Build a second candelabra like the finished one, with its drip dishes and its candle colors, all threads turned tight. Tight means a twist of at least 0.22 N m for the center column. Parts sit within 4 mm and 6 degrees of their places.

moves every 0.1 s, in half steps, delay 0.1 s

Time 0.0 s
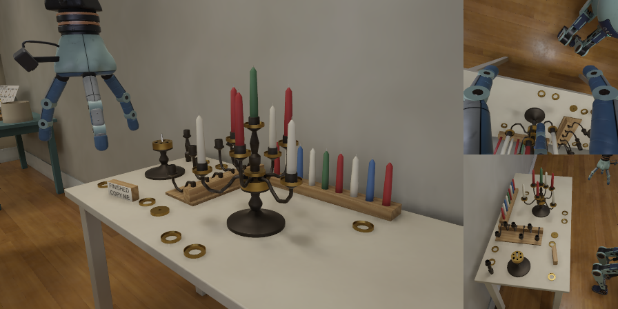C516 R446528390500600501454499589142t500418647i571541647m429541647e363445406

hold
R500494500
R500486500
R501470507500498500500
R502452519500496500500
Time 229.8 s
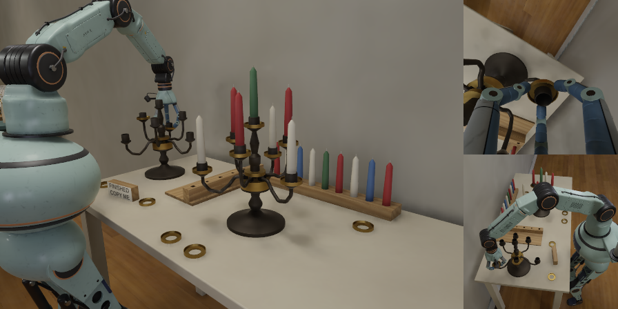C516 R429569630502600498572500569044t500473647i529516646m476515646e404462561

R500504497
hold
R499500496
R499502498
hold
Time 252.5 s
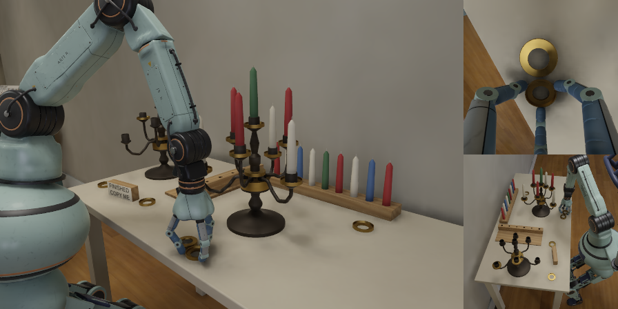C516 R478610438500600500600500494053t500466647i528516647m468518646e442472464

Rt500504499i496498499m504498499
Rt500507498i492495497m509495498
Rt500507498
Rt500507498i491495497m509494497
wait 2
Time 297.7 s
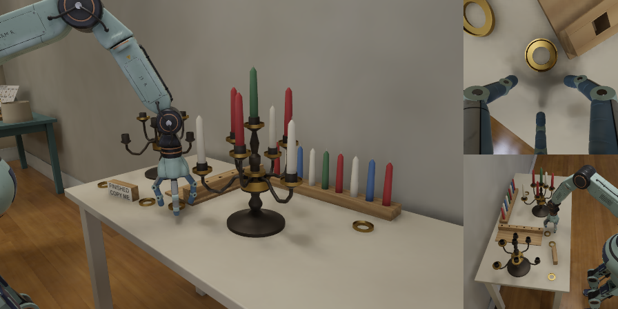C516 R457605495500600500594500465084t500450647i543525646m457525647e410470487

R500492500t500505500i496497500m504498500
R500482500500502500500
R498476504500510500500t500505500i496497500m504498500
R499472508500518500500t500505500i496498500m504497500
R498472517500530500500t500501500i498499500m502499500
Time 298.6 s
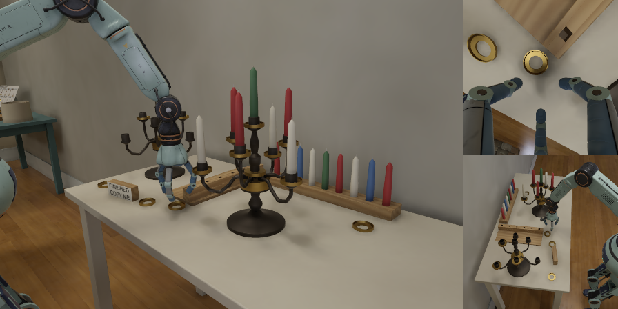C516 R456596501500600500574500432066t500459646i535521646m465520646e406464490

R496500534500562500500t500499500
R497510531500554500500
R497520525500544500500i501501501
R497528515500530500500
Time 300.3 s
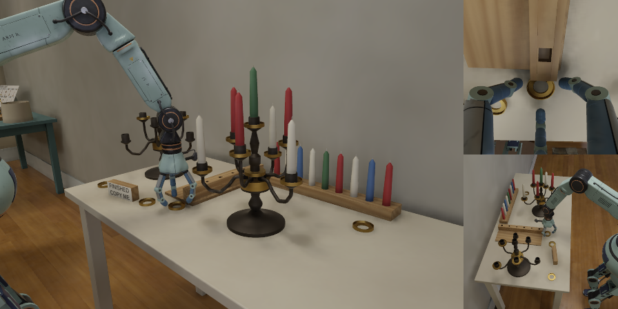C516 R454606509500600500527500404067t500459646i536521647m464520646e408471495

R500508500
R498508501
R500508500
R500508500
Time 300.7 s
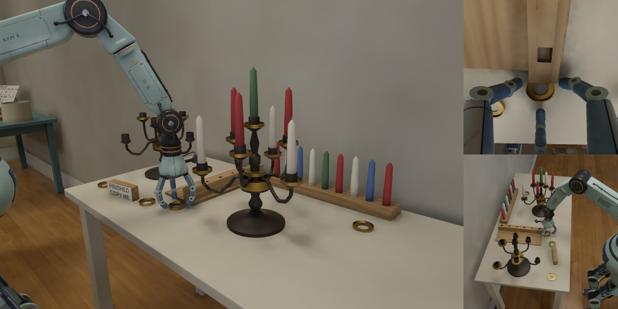C516 R455608509500600500527500404067t500459646i536521647m464520646e408473496

R500508500
R500508500
R500508500
R500506500
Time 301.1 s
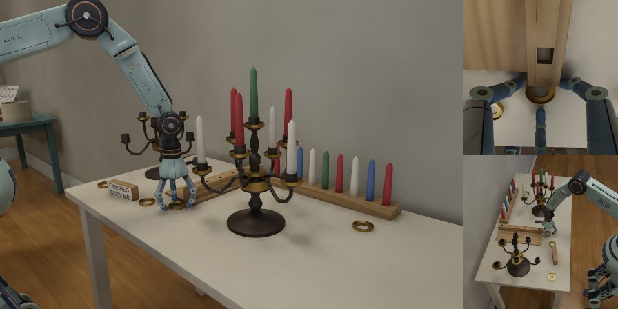C516 R454610509500600500527500404067t500459646i536521647m464520646e409474496

R500506500
R500506500
R500500500
hold
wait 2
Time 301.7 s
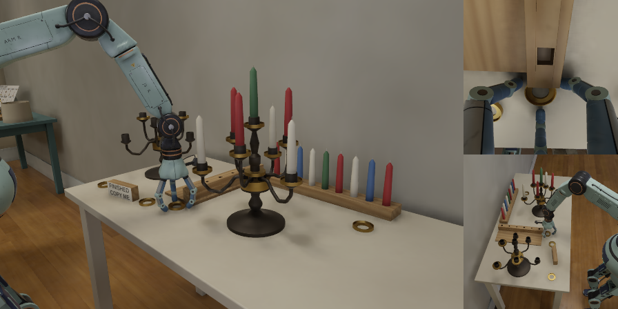C516 R455610509500600500527500404067t500459646i536521647m464520646e409475496

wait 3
R500502500
R500502500498500501500
hold
hold
R500504500
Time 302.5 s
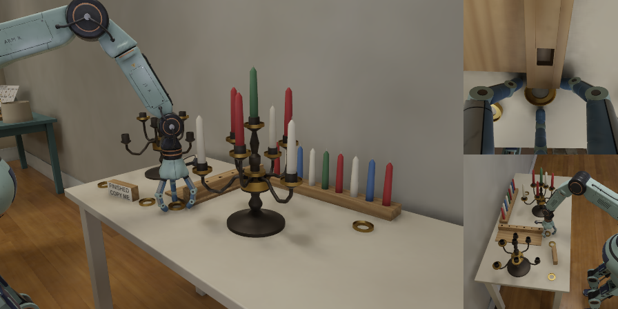C516 R455610509500600499527499404067t500459646i536521647m464520646e409475496

Rt500505500i496497500m504498500
hold
R497502500
R497502500t500505500i496497500m504498500
Rt500505500i496498500m504498500
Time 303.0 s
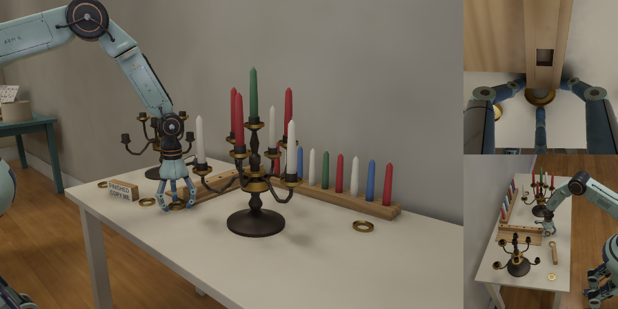C516 R455610509500600499527499404059t500463646i534519647m467518646e409475496

R500502500i495498500m504498500
Rt500505500m504498500
Rt500505500i496498500m504498500
Rt500502500i496498500m504498500
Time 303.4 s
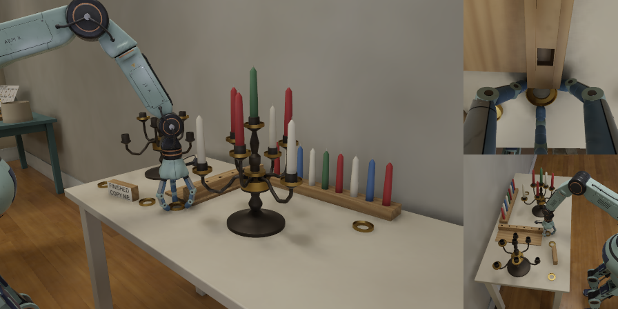C516 R455610509500600500528500404050t500469647i530517647m472516647e409475496

Rt500502499i497498499m502498499
Rt500505498i492495498m506496498
Rt500507498i491495497m508495497
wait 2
R500500500
R500496500
R500490500
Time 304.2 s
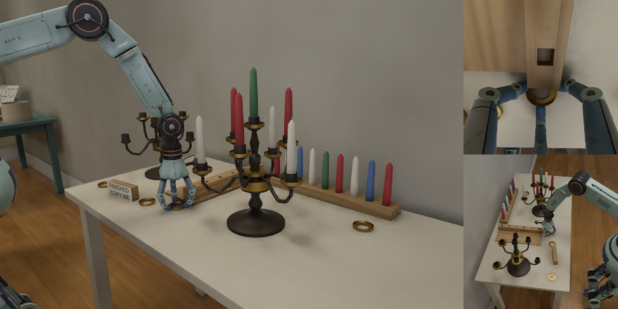C516 R454610509500600500527500404048t500469646i529517646m473516646e409475496

R500484500
R500482500
R500482500
R500488500
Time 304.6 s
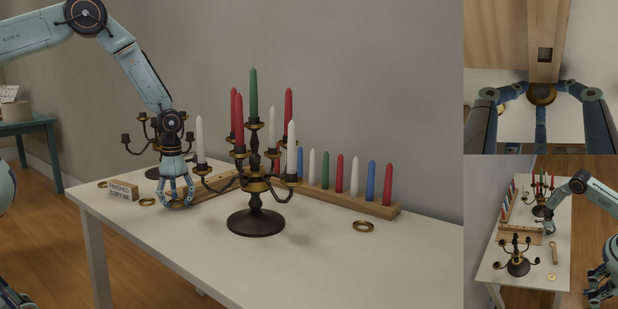C516 R454607509500600500527500404048t500469646i529517646m473516646e408473496

hold
hold
R500494500
R500486503
R498472507
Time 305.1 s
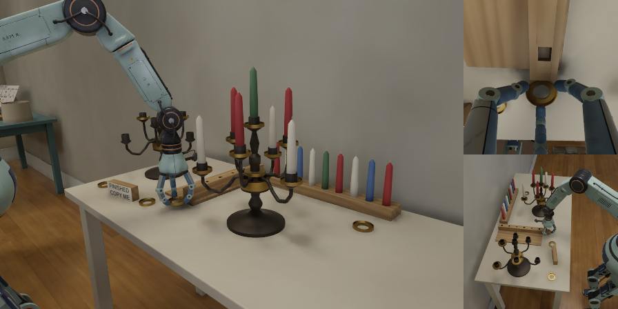C516 R454605509500600500527500404048t500469646i529517646m473516646e407470496

R494462515503500500500
R489450524
R485442532500498500500
R482434542
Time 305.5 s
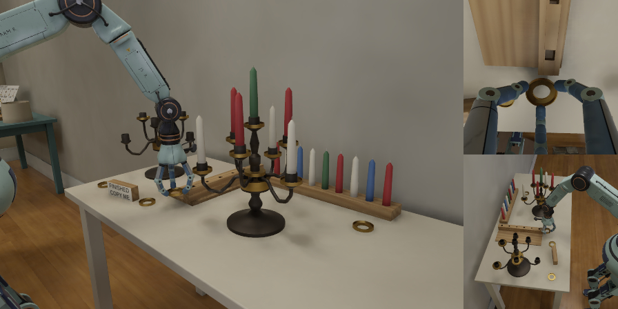C516 R453596513500600501527501404048t500469646i529517646m473516646e403462497

R481434546500498500500
R481436546501498502500
R479436547501498502500
R479436547503496500500
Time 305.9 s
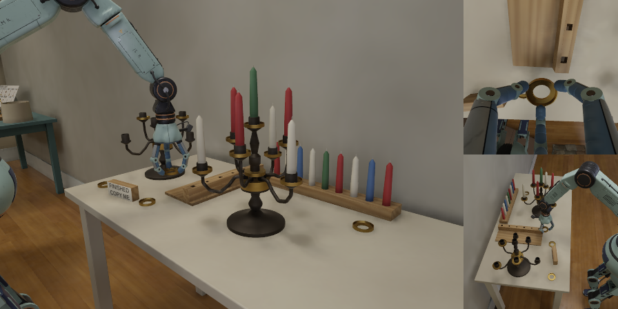C516 R448581523500600501529501404048t500469646i529517646m473516646e395452500

R481436546
R480434549500498500500
R480434549500498500500
R482436548501496502500
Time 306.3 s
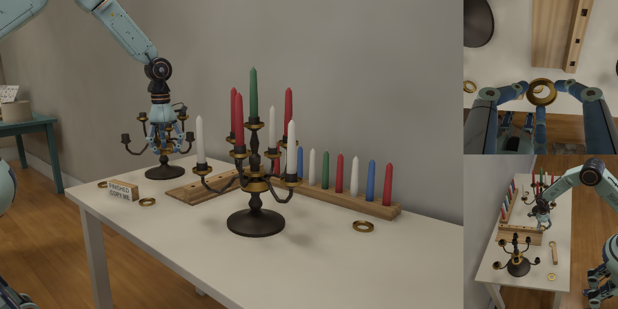C516 R444567533501600502531501405048t500469646i529517646m473516646e387444503

R480436549
R479436547500498500500
R479440547502498499500
R477448552503498500500
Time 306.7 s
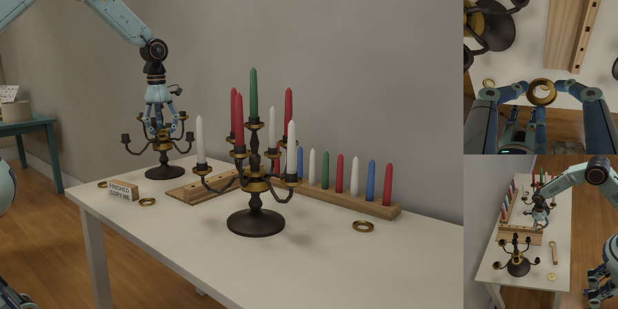C516 R439553544501600502533502406048t500469646i529517646m473516646e380438504

R477456557501498502500
R474466564501498502500
R472474568502496499500
R470482568
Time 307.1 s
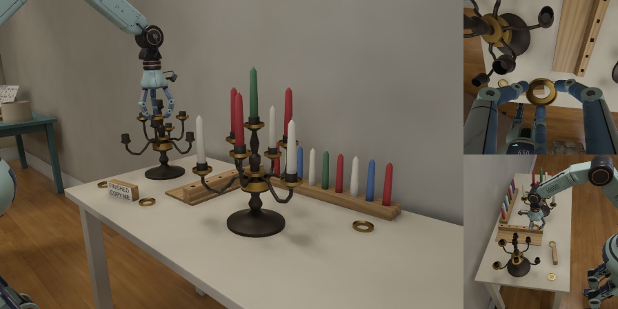C516 R434544557500600504535503406048t500469646i529517646m473516646e375437508

R471486567503498500500
R477496554
R484508541500498500500
R490516526500498500500
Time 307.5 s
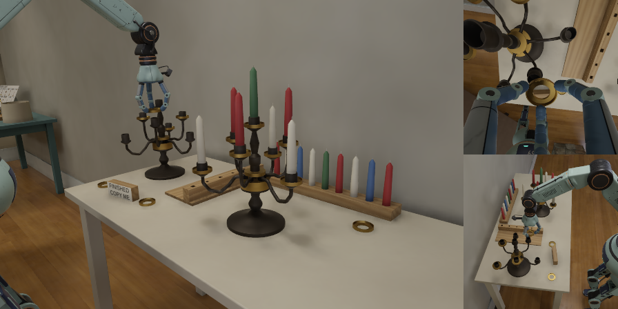C516 R428542570501600504537504407048t500469646i529517646m473516646e373439514

R494520512
R497518502
R498512501
R500506500
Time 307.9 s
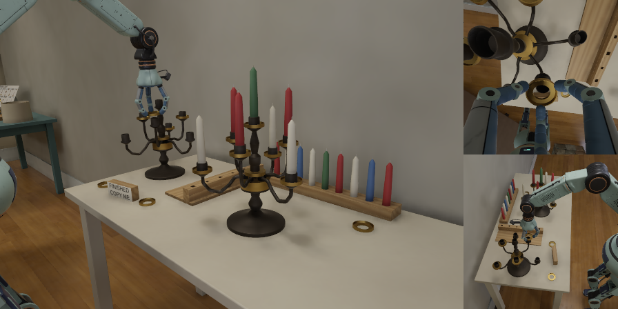C516 R427546572501600504537504407048t500469646i529517646m473516646e374441516

R500502500
hold
hold
R502502499
R504506499
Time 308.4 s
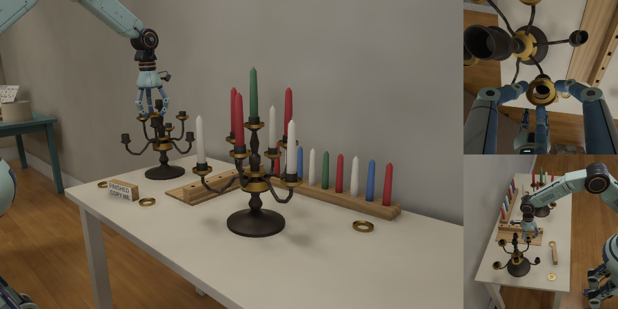C516 R427547572501600504537504407048t500469646i529517646m473516646e374441516

R506508498
R504508499
R502508499
R500508500
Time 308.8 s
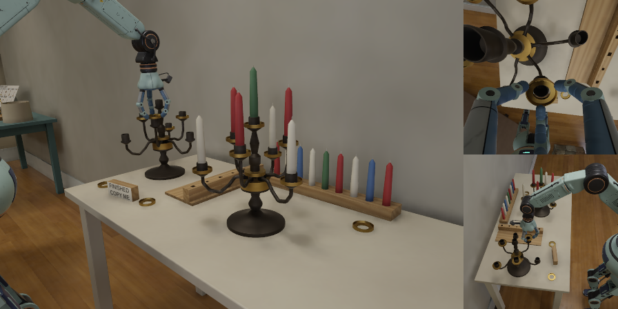C516 R428548572501600504537504407048t500469646i529517646m473516646e375442516

R500508500
R498508501
R498510501
R498512501
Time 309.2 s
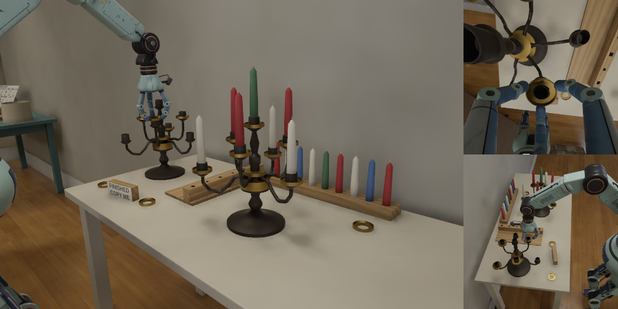C516 R428550572501600504537504407048t500469646i529517646m473516646e375443516

R501512502
R501510502
R500510503
R500510503
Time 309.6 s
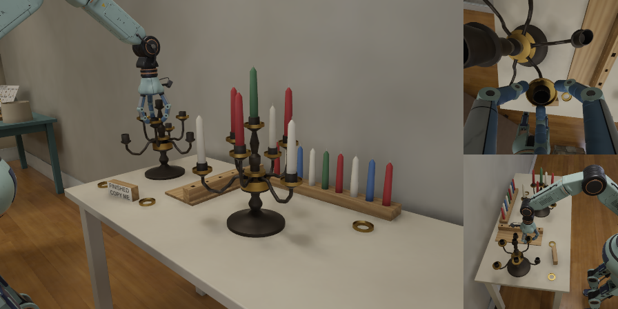C516 R428553573501600504537504407048t500469646i529517646m473516646e376444517

R501512502
R500512500
R500510500
R498506501
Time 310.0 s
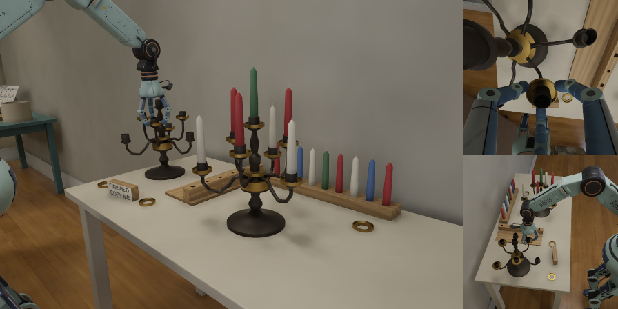C516 R428555573501600504537504407048t500469646i529517646m473516646e376445518

R500500500
Ri493494498m508496498
hold
hold
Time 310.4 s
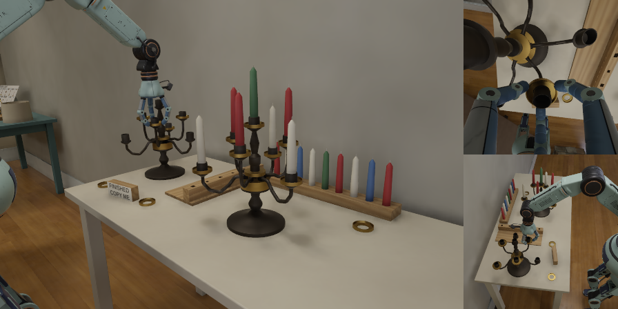C516 R428555573501600504537504407048t500469646i529517646m473516646e376445518

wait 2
Rt500503499i496497499m504497499
Rt500501500i499500500m501500500
Rt500498500i502501500m498501500
Rt500496500i503502500m497502500
Rt500493500i505503500m495503500
Rt500494500m495503500
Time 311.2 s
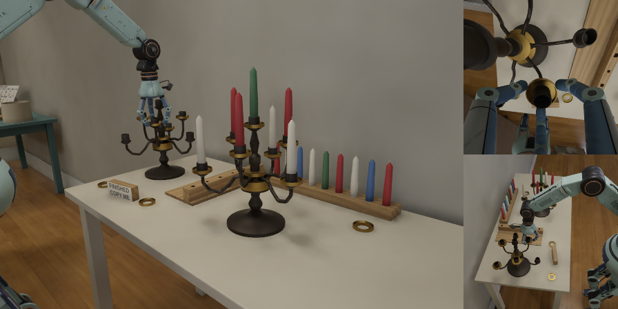C516 R428555573501600504537504407056t500465647i532518647m470518646e376445518

Ri501501500m497502500
hold
R498496501t500497500i502501500m497501500
R498488501
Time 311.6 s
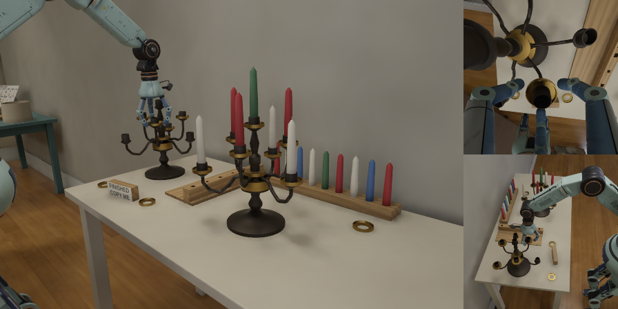C516 R428555573501600504537504407062t500461647i534520647m467520646e376445518

R500476500
R502464496
R502456486
R499458467500502500500
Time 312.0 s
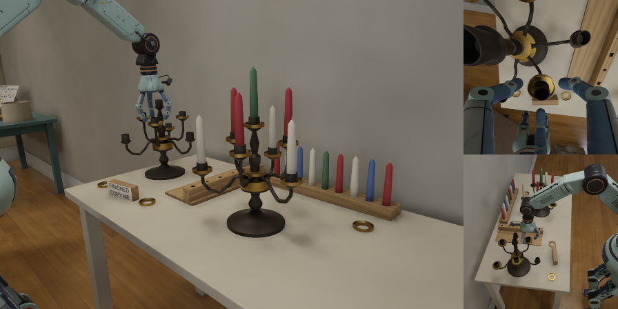C516 R428547571501600505537504407066t500459647i536521647m464520646e374441515

R499472444498506501500
R498490417498508501500
R497512403498508501500
R497534400498508501500
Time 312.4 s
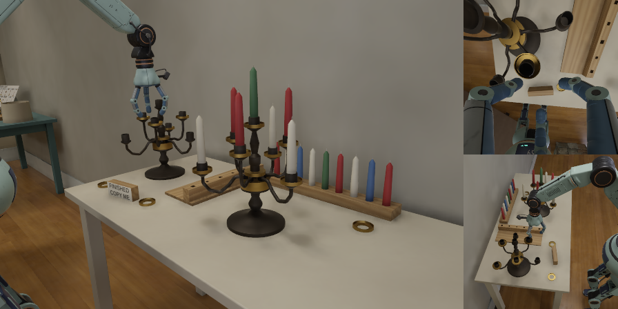C516 R427545555501600504532504405067t500459647i536521647m464520646e372434506

R498556407496508501500
R496576418496510501500
R496592431498510501500
R498606440498508501500
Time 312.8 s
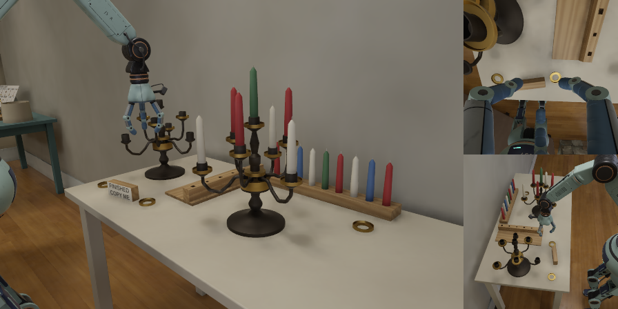C516 R427561537500600503525503403067t500459647i536521647m464520646e377435503

R498612446497508500500
R497612448497510500500
R497608451499508498500
R498602458499506498500
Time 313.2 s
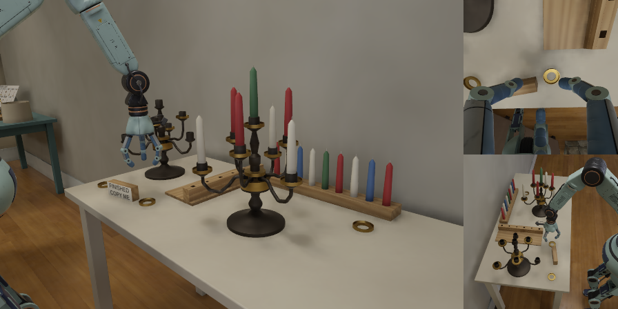C516 R427585526500600501519501402067t500459647i536521647m464520646e389447505

R498590468499506498500
R499572480
R500552490500502500500
R501532494
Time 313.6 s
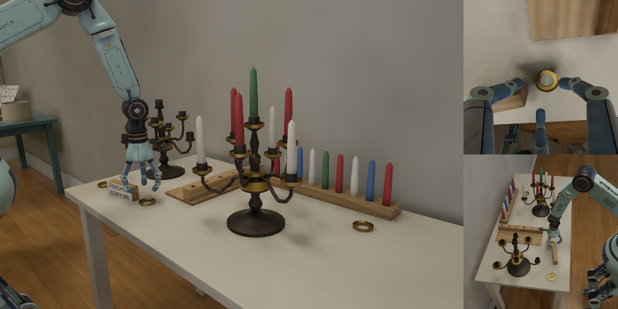C516 R426602521500600500516500401067t500459647i536521647m464520646e397459506

R500516497
hold
hold
hold
R501502502
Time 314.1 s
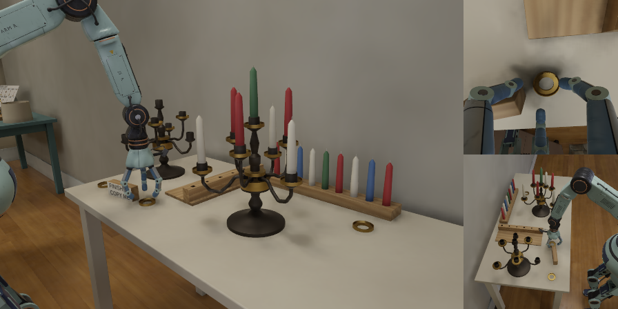C516 R426604520500600500516500401067t500459647i536521647m464520646e397461506

R504504499
R506506495
R508508494
R509508495
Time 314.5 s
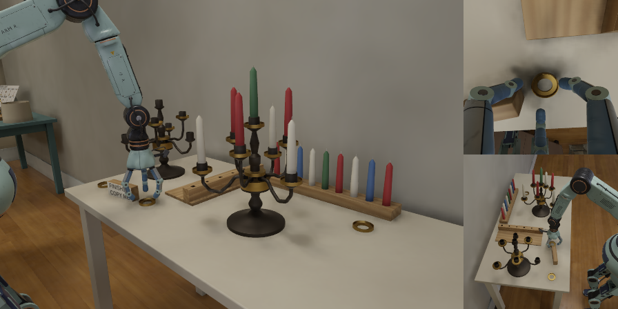C516 R428605520500600500516500401067t500459647i536521647m464520646e398462506

R507508497
R505508496
R503508498
R502506499
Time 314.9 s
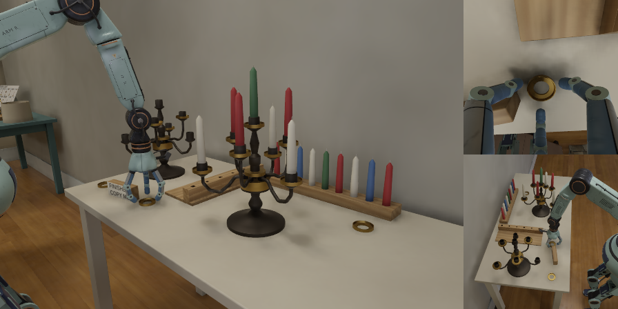C516 R429607519500600500516500401067t500459647i536521647m464520646e400464506

R500506500
R500508500
R500508500
R500508500
